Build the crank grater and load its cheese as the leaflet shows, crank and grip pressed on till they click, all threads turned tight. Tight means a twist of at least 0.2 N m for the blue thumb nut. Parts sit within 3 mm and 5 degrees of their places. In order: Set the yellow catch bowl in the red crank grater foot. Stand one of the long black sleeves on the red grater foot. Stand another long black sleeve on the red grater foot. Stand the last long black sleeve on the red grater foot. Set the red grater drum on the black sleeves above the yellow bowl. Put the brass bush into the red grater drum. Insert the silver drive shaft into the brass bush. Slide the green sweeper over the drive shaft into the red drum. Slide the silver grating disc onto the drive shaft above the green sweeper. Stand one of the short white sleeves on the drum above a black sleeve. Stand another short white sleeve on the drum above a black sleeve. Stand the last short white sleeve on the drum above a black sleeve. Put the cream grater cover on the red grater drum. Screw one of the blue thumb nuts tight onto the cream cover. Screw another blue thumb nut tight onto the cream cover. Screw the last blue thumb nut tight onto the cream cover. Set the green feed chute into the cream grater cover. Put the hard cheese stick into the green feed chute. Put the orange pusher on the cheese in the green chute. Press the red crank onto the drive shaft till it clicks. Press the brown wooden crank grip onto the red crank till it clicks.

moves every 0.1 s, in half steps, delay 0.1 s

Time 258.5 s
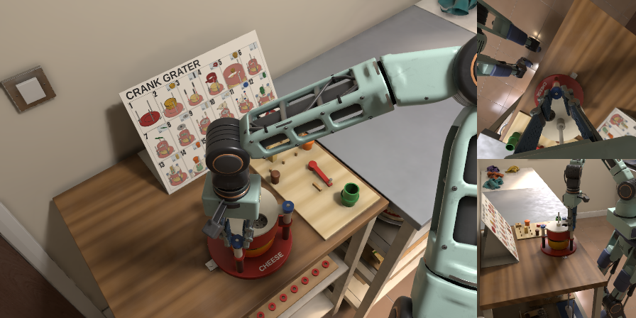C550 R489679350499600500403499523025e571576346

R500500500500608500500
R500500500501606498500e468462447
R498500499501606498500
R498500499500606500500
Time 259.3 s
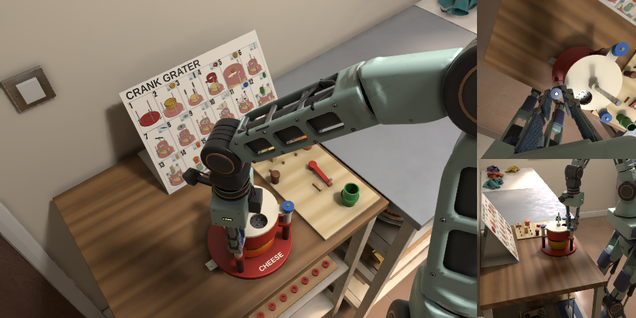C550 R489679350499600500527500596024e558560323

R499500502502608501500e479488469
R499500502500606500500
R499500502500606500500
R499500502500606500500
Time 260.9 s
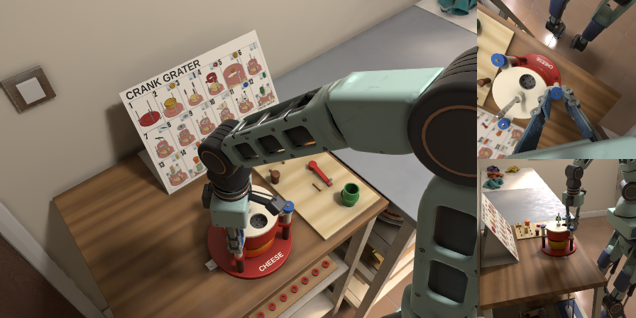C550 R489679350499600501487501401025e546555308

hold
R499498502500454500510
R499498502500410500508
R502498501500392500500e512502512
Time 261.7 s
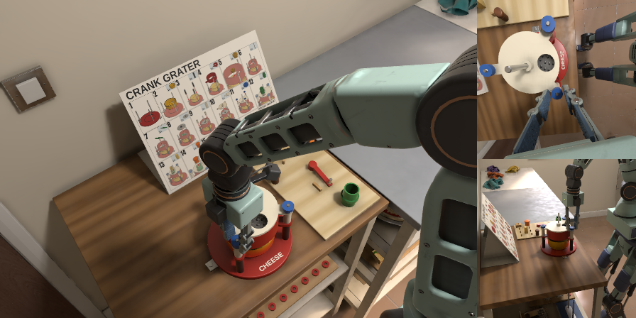C550 R489679350499600501578501437033e548556310

R500500500501392498500e511504516
R500500500501394498500
R500500500500394500500
R500500500500392500500e515504520
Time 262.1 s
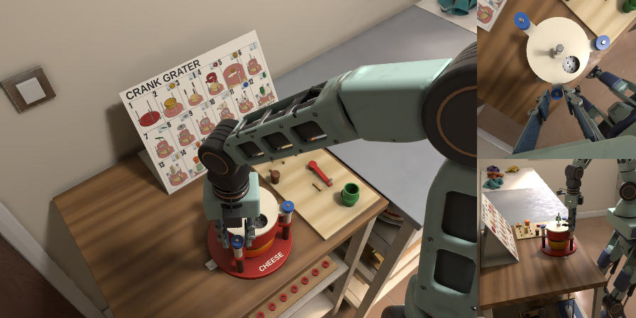C550 R489679350499600501600501503033e550556313

R500500500500390500500
R500500500500394500500
R501500498500392500500e524512530
R503500499501394498500
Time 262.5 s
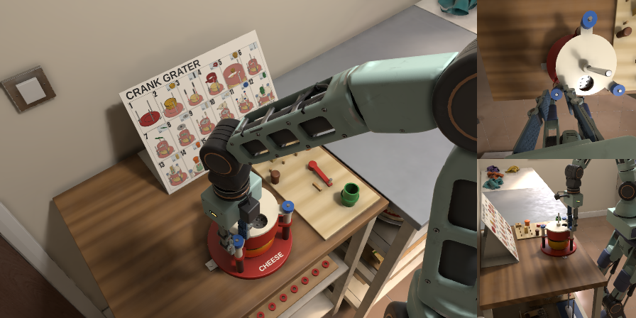C550 R489679350499600501567500575033e554557317

R502500501501394498500
R498502499500394500500e528520545
R500502500500394500500
R500500500500392500500
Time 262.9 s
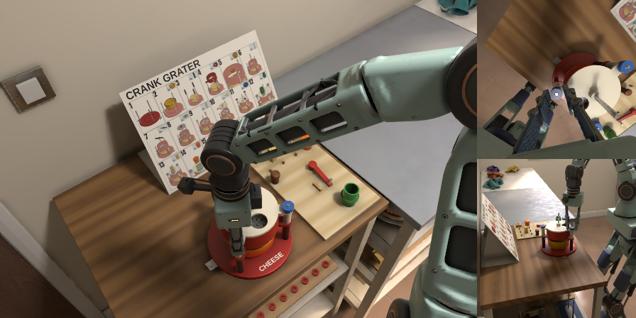C550 R489679350499600501483499599033e559561325

R500500500501392498500e532536557
R500500500501392498500
R499502502498392499500
R500500500498394499500
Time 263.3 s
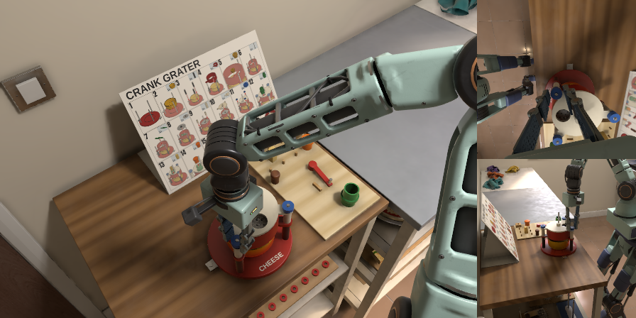C550 R489679350499600501417499555033e567568337

R500500500500394500500
R501500498500394500500
R501502498501408498485
R500502500500484500500e502510510
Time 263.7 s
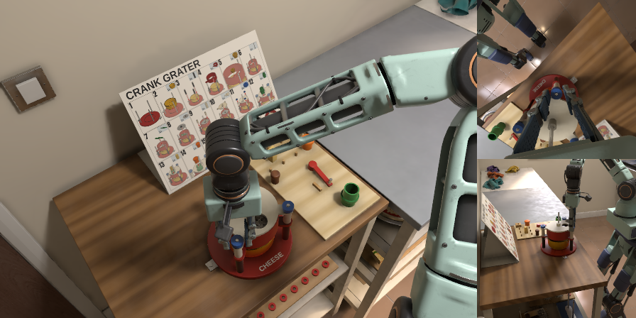C550 R489679350499600501402499480033e572578349

R500500500500564500500
R500500500500602500500
R500500500500610500500
R500498500500608500493e475456448
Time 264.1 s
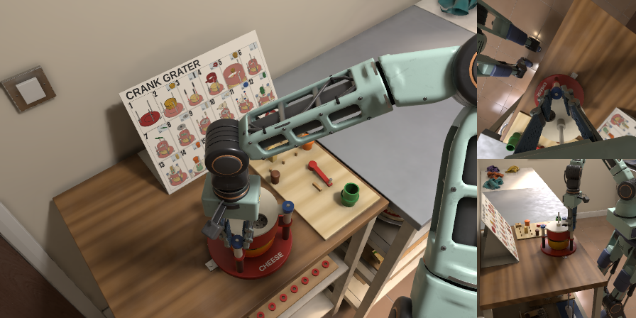C550 R489679350499600501403499524025e571575345

R500498500500606500500
R500498500502608501500
R500498500503608499500
R500498500501608498500e465470450
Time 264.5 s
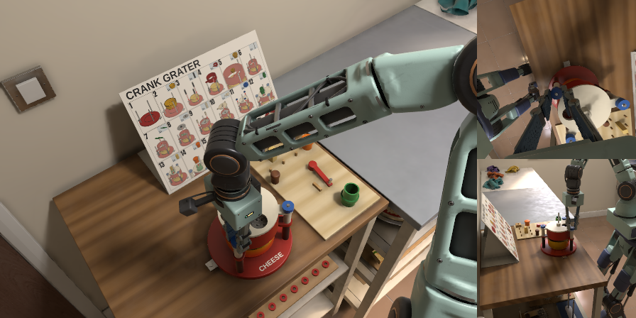C550 R489679350499600501450499587024e565566333

R499498502500606500500
R499498502500608500500
R499498502500608500500
R499498502500606500500e476486465
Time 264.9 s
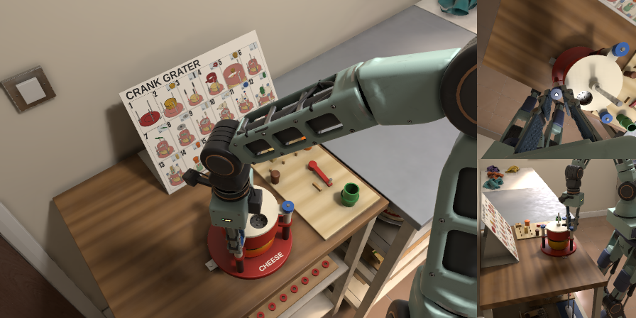C550 R489679350499600501528499596024e557560323

R499498502500606500500
R499498502500606500500
R499498502500606500500
R499498502500606500500e488494482
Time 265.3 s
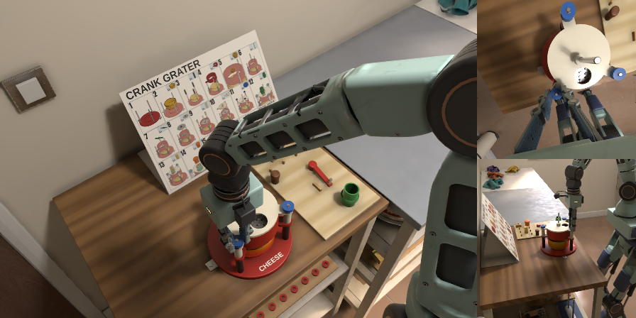C550 R489680350500600501589500546024e552557316

R499498502499606502500
R499498502499608502500
R499498502500608500500
R499498502502608501500
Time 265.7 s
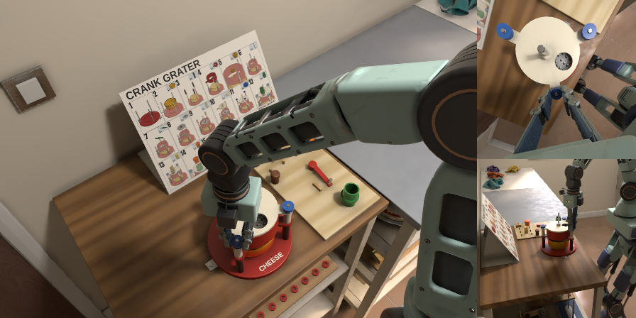C550 R489680350500600501595501469024e549556312

R499498502502608501500
R499498502502606501500
R499498502501606503500e499498493
R499498502499608502500
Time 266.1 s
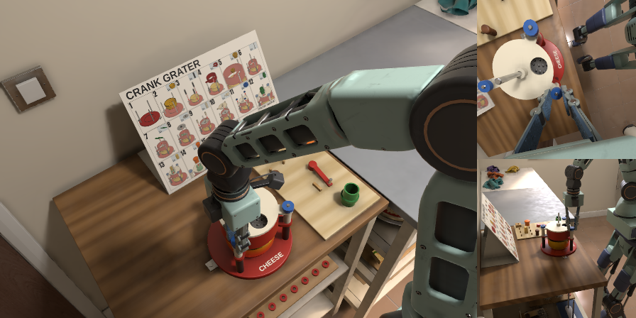C550 R489680350500600501543501410024e547556310

R499496502500600500500
R499496502502564501500
R499496502502524501500
hold
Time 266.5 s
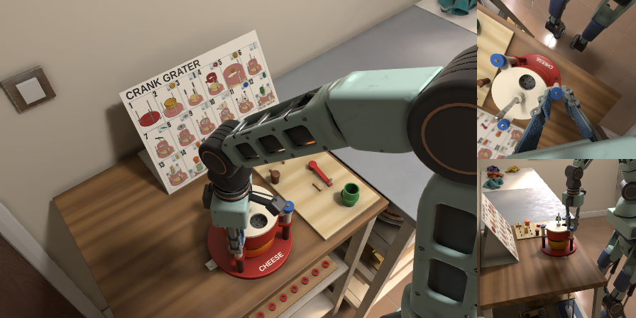C550 R489680350499600501487501401024e546555309

hold
R499496502502454501510
R499496502502410501509
R500498500500392500500
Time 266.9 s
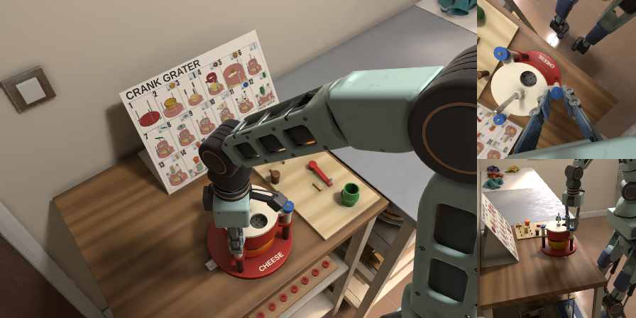C550 R489679350499600501508501400032e546555309

R501502498501390498500
R501502498501392498500e511502514
R501500498500392500500
R502500501500394500500
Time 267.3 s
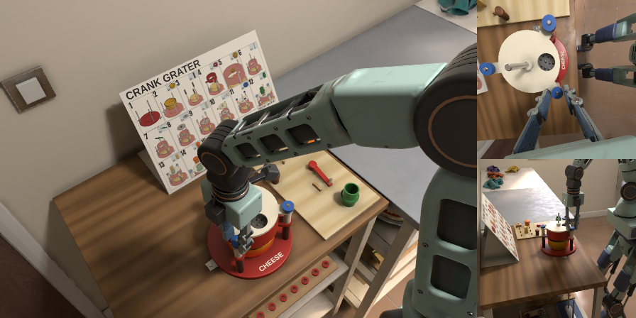C550 R489679350499600501572501430033e548556310

R500502500500390500500
R500502500500392500500
R502500501501392498500e514506517
R503500499501392498500
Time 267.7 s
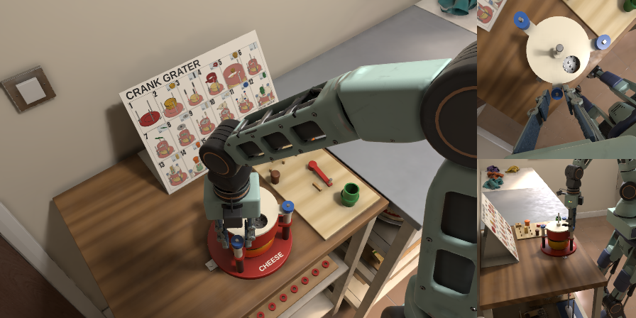C550 R489679350499600501599501513033e550556313

R500500500500392500500
R498500499500392500500e519508528
R500500500500392500500
R502500501500392500500
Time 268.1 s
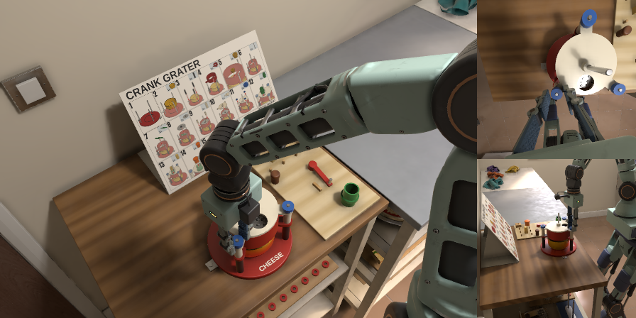C550 R489679350499600501559500581033e554558317

R500500500501394498500e526516540
R498500499501392498500
R500500500500394500500
R500500500500392500500
